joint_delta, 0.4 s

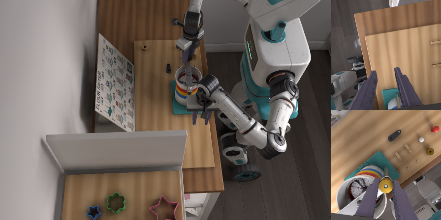R joints 115 17 -93 93 -66 93 -57, 414 -28 224, 0 0 -100, -74 -68 0, 28. L joints 125 63 -96 104 112 -110 -46, 395 323 271, -1 0 -100, 100 -1 -1, 38. Torso joints 328. Base. Camera 602 1020 1569, -5 -50 -86, -100 5 2

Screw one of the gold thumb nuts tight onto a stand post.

R552497439502546456956472 L501499500499501499500500 T499 B500500500
